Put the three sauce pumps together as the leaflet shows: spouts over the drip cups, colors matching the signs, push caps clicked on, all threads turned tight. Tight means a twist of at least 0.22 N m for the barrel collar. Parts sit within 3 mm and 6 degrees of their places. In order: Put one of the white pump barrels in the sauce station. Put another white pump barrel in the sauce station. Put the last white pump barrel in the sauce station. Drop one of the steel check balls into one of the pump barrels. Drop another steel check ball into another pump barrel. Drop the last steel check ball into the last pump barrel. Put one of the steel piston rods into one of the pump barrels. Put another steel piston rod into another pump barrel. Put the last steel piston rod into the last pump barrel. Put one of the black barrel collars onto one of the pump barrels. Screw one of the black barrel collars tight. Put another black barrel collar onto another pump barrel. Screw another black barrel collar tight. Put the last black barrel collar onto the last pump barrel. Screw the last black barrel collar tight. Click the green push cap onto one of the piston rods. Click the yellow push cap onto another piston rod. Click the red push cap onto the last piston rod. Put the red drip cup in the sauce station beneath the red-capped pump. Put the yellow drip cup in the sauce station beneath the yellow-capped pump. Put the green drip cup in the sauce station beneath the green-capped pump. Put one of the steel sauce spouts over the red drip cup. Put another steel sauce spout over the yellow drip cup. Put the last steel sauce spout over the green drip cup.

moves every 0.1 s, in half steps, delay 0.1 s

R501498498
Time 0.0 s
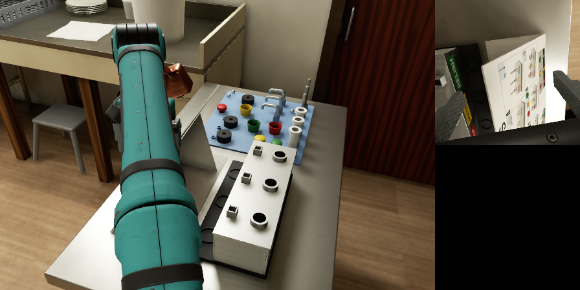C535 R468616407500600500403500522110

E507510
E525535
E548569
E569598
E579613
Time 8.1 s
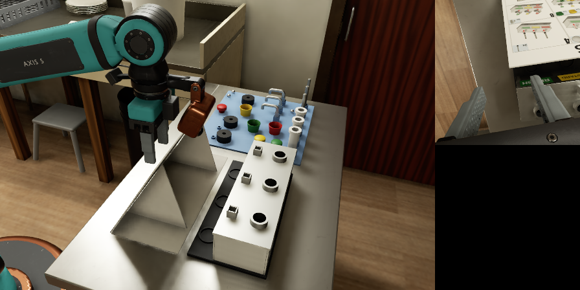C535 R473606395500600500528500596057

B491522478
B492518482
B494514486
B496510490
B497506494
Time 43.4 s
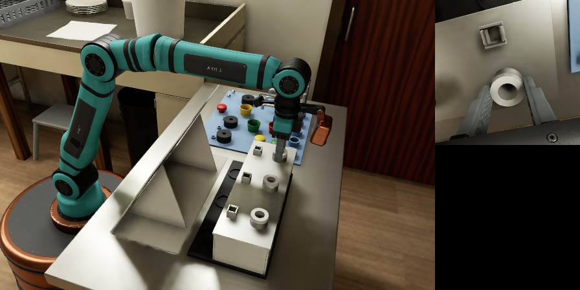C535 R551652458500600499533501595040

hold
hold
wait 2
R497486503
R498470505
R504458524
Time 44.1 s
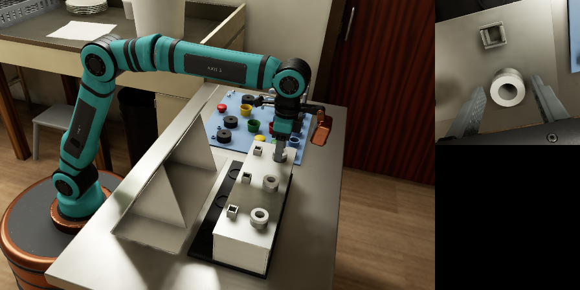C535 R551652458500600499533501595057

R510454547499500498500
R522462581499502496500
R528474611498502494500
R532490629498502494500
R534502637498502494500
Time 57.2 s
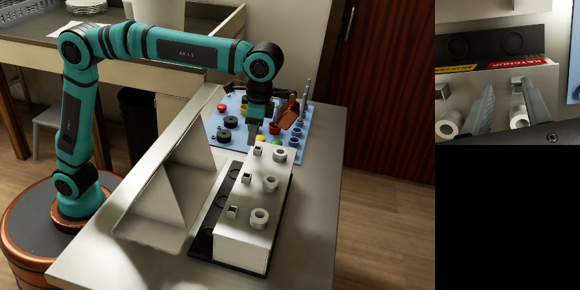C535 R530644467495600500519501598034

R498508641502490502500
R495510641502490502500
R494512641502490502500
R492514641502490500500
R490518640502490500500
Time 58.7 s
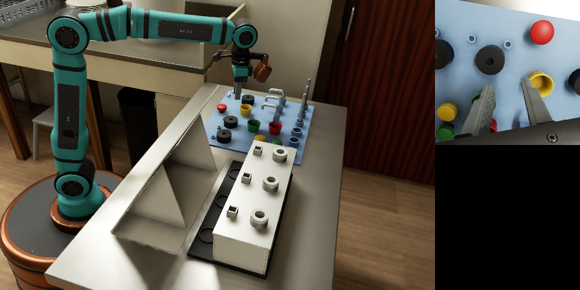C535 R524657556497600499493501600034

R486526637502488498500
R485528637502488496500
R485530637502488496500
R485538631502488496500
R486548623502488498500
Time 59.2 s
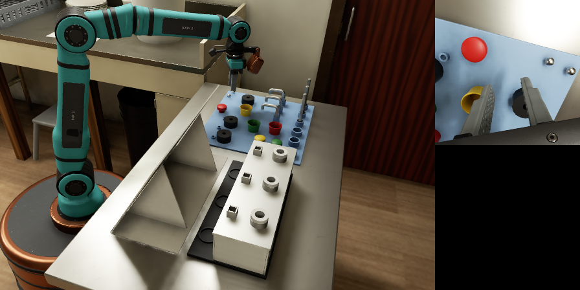C535 R521664585499600499484501599034

R490552596502490498500
R492548564
R496530532
R498516512
hold
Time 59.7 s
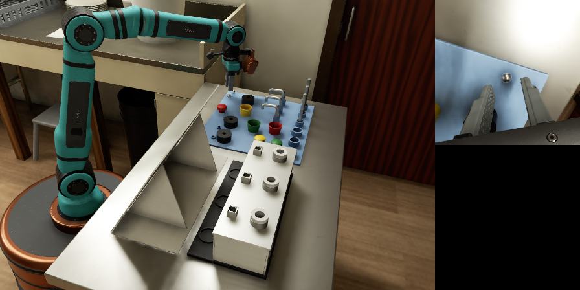C535 R520673599500600500479500598034

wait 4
R498496498
R497496495
hold
hold
hold
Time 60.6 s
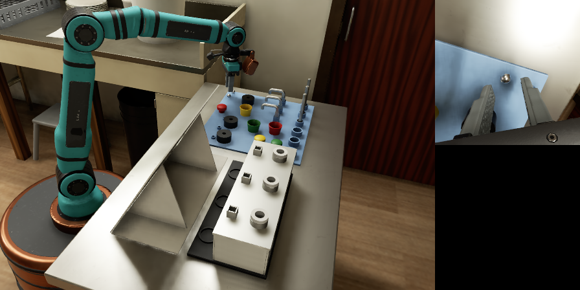C535 R520673598500600500479500598034

R498516498
R499536496
R499548496
R499546496
R496530497
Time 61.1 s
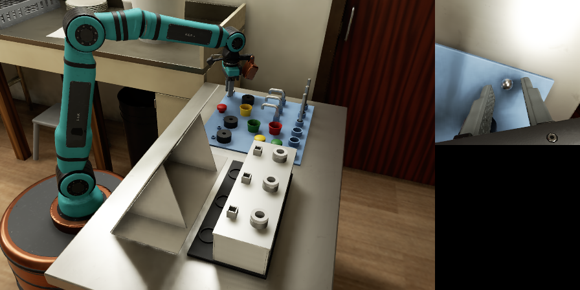C535 R520680598500600500479500598034

hold
hold
R498498500500498500466
hold
hold
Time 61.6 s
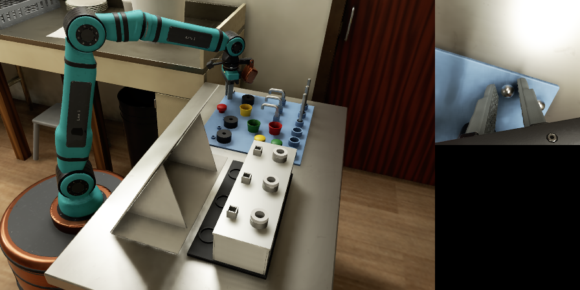C535 R520682598500600500479500598014

hold
R498494498
R499480496
R498462489500502500500
R502440462500504500500
R507428428500508500500
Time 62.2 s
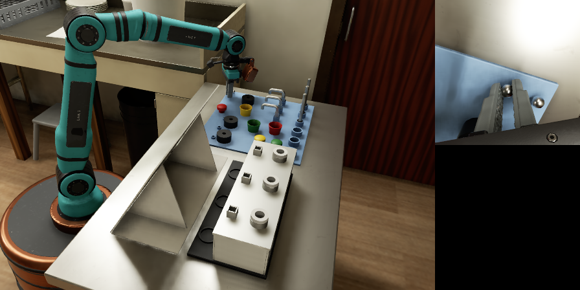C535 R521677596500600500479500598013

R512430396500510500500
R514440376500512500500
R516452367498514500500
R516458361498514500500
R517464361498514500500
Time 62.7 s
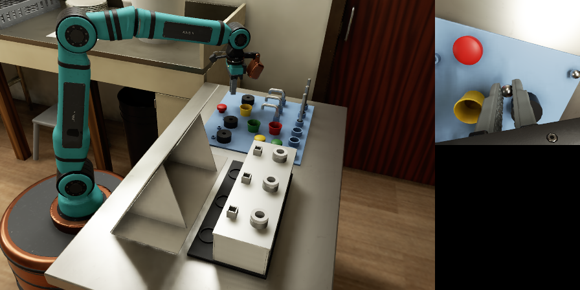C535 R524666574499600501487499599013

R517464359498512500500
R516466359498512500500
R515466359498514500500
R517466359498514500500
R518466359498514500500
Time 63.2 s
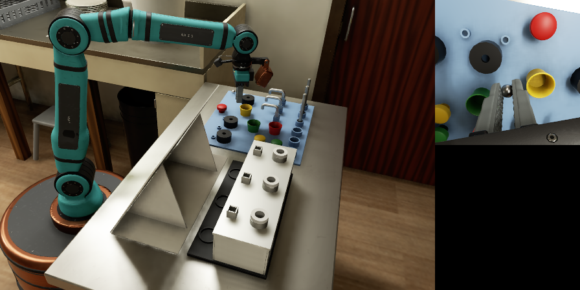C535 R528658542499600501498499600013

R517468358498514500500
R518468358500514500500
R517468358500514500500
R516468357498512500500
R517470357498512500500
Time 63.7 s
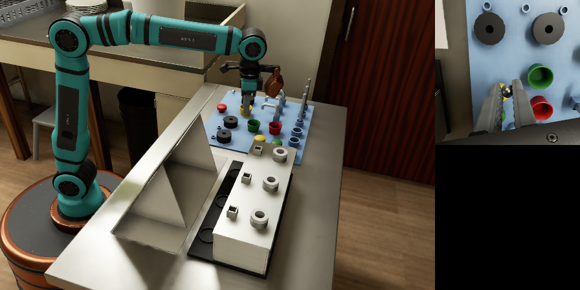C535 R532653515499600501507499600013

R516470358498512500500
R514470358498514500500
R513472357498514500500
R512472357498512500500
R511474356498512500500
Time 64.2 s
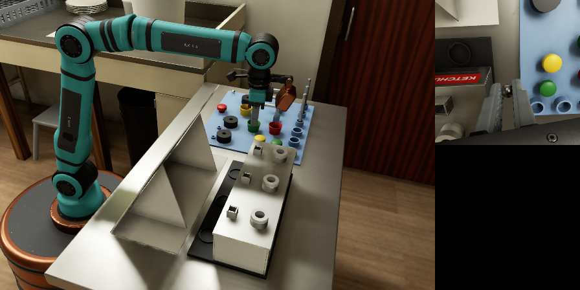C535 R535647485499600501517499599013

R511478358500512500500
R511482357500512498500
R512486356498512498500
R509488356498512499500
R509496357498512500500
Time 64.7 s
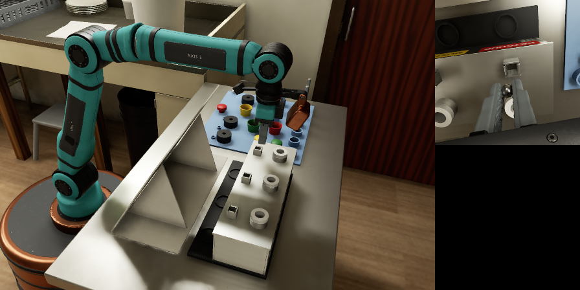C535 R538643454500600501526499597013

R510506362498510501500
R507522383498508501500
R506534412500506500500
R502536449
R501528478
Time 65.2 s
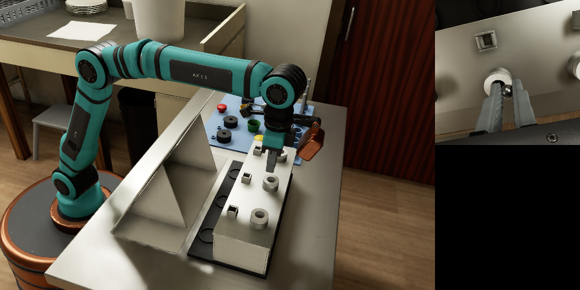C535 R540647429500600501532499595013

R498516494497502499500
hold
hold
hold
hold
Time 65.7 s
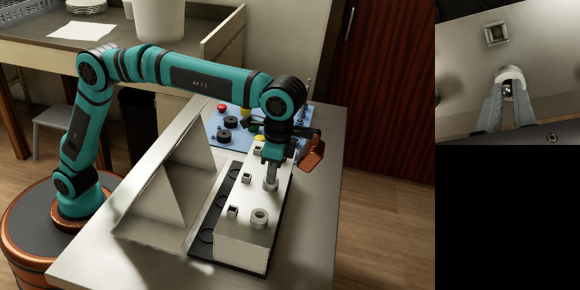C535 R540650427500600500533500594013

hold
hold
R500496506
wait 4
R499498503500500500521
hold
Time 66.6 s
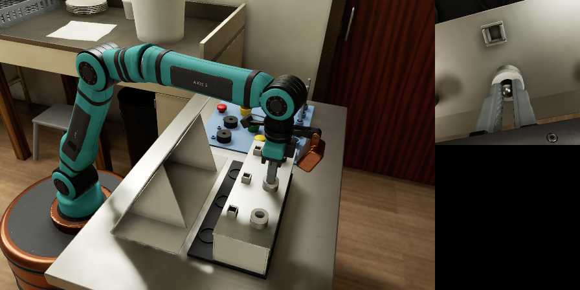C535 R540650427500600500533500594013

hold
hold
R499488504
R499474509
R496462531
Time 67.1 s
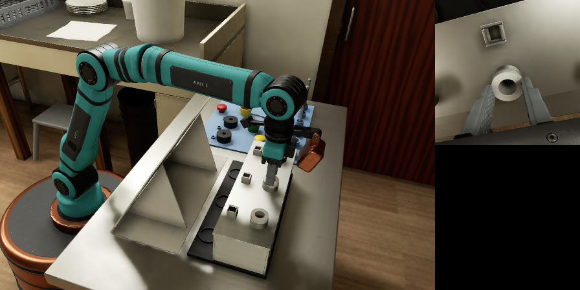C535 R540648428500600500533500594034

R491458567
R490464603
R488476629
R487490640
R488502642500502500500
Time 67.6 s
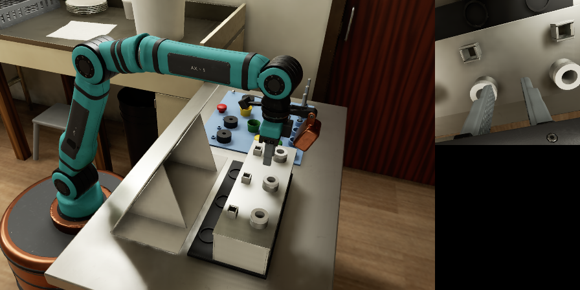C535 R539643448500600500533500594034

R489508644
R487510644
R487512643
R487514643
R487516643502502499500
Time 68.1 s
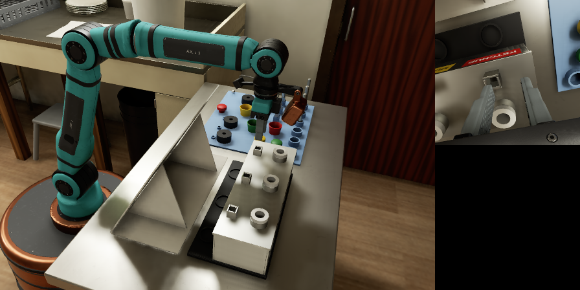C535 R536645478500600499534501594034

R485516643
R485516641
R486518642
R486518642
R488520641
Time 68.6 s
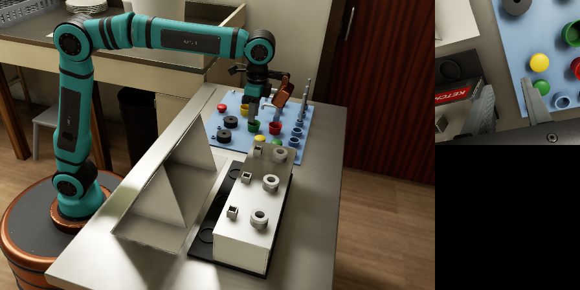C535 R534649505500600500534500594034

R488520641502502499500
R486518642
R486518642
R486518640
R487520640
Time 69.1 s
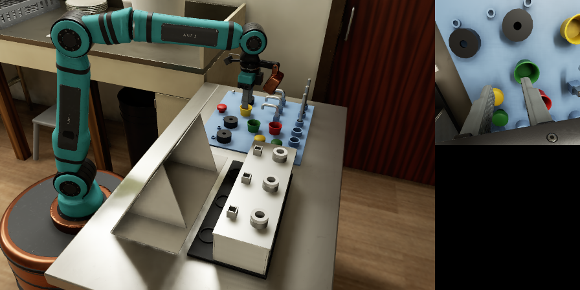C535 R531654538500600500535500594034

R487518640
R487518640502502499500
R487520640
R487522640
R486522641
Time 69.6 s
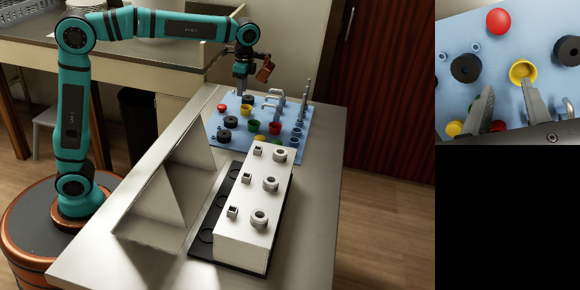C535 R529658565500600500536500593034

R486522641
R488524640
R488534635501502502500
R488544629
R490548607
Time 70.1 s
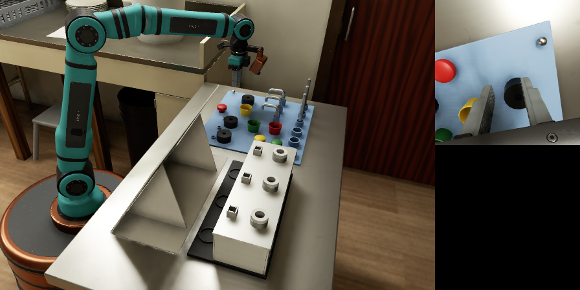C535 R527665595500600499537501593034

R492546576502500499500
R495536543
hold
hold
hold
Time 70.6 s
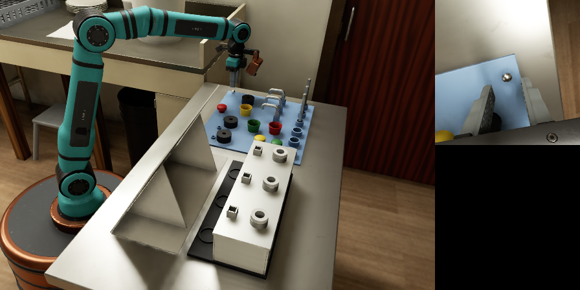C535 R526673608500600500537500593034

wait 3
R497498497
hold
hold
R497496497
hold
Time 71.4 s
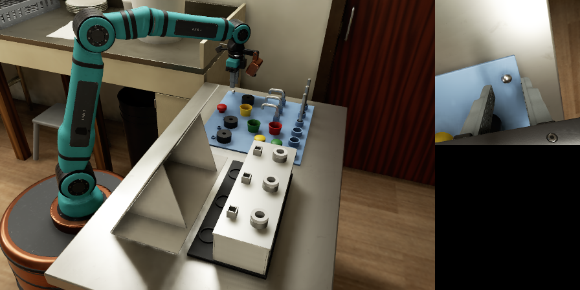C535 R526673608500600500537500593034

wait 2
R497516499
R497536497
R499548496
R499544498
R497530499
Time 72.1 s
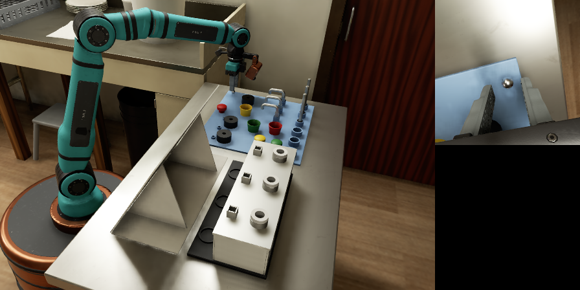C535 R526680607500600500537500593034

hold
hold
R497498499500500500466
hold
hold
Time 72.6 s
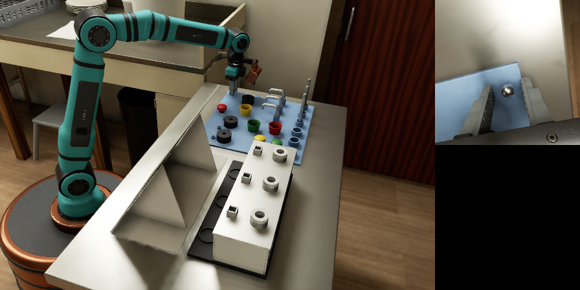C535 R526682607500600500537500593014

hold
R497494499
R499480496
R499464492
R504444466
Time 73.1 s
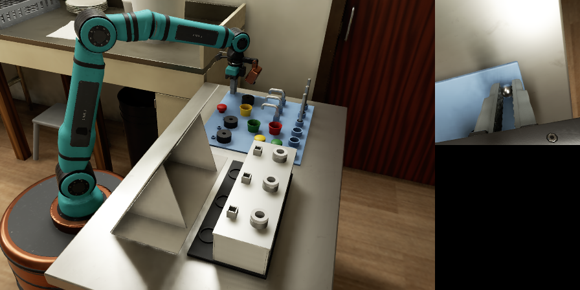C535 R526679607500600500537500593013

R509432436
R514432404
R516440384
R519450374
R519460370
